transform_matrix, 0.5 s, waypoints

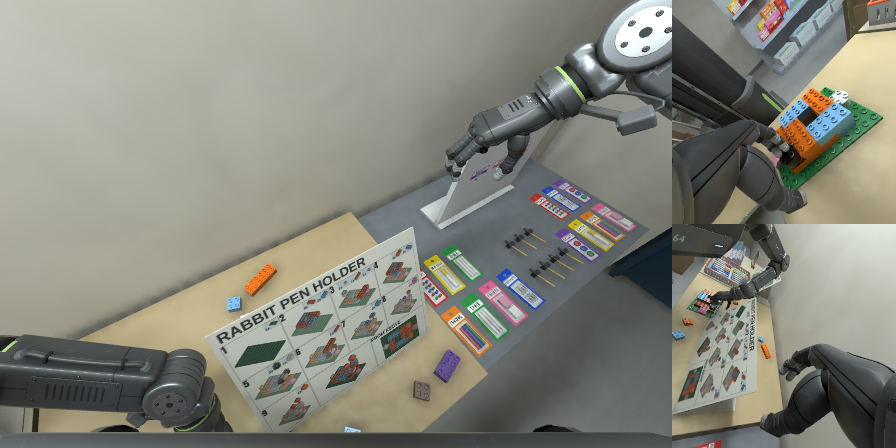R 449 -218 423, 0 0 -100, 6 100 0, 51, tips 13 8 105, 20 71 105, 6 71 105, -8 34 55, -18 33 50. L 111 205 71, 7 4 -100, 90 43 8, 51, tips 12 -8 104, 19 -71 105, 5 -71 105, -8 -34 55, -19 -34 49. Base. Head 0 52. Camera 128 0 702, 62 0 -78, 0 -100 0
right matrix: -0.998 0.064 0.000 0.449 0.064 0.998 0.003 -0.218 0.000 0.003 -1.000 0.423; gripper: 0.051; thumb: 0.013 0.008 0.105; index: 0.020 0.071 0.105; middle: 0.006 0.071 0.105; ring: -0.008 0.034 0.055; little: -0.018 0.033 0.050
left matrix: -0.432 0.899 0.072 0.111 0.902 0.431 0.037 0.205 0.002 0.081 -0.997 0.071; gripper: 0.051; thumb: 0.012 -0.008 0.104; index: 0.019 -0.071 0.105; middle: 0.005 -0.071 0.105; ring: -0.008 -0.034 0.055; little: -0.019 -0.034 0.049
base: 0.000 0.000 0.000
head: 0.000 0.900

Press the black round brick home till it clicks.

right matrix: -0.998 0.064 -0.001 0.448 0.064 0.998 0.004 -0.218 0.001 0.004 -1.000 0.423; gripper: 0.052; index: 0.020 0.072 0.105; ring: -0.008 0.034 0.056; little: -0.018 0.033 0.049
left matrix: -0.432 0.899 0.076 0.112 0.902 0.430 0.042 0.204 0.005 0.087 -0.996 0.052; thumb: 0.012 -0.007 0.104; little: -0.018 -0.033 0.049
head: 0.003 0.903
